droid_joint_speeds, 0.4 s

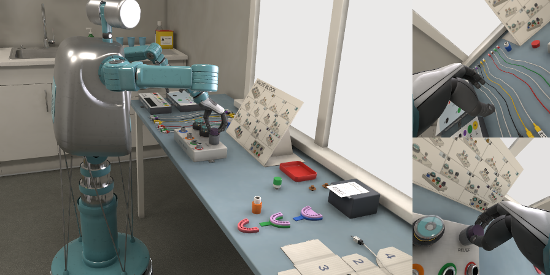R joints 103 36 -109 122 51 -91 119, 476 -169 119, -1 0 -100, 88 -47 0, 26, tips 16 26 124, 26 65 125, 8 67 125. L joints 46 73 -36 132 53 -78 52, 451 310 165, 0 0 -100, -100 0 0, 54, tips 15 -12 124, 24 -81 125, 6 -81 125. Torso joints 282. Base. Camera -183 -1688 716, 35 86 -36, 93 -37 3

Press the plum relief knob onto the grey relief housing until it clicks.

[-0.08, -0.02, -0.04, -0.04, -0.09, 0.04, 0.02, 0.89, 0.003, 0.002, 0.000, 0.000, 0.000, 0.000, 0.000, 0.000, 0.000, 0.01, -0.02, 0.00, -0.01, 0.00, -0.01, -0.01, 0.44, 0.000, 0.000, 0.000, 0.000, 0.000, 0.000, 0.000, 0.000, 0.000, -0.001, 0.000, 0.000, 0.000]
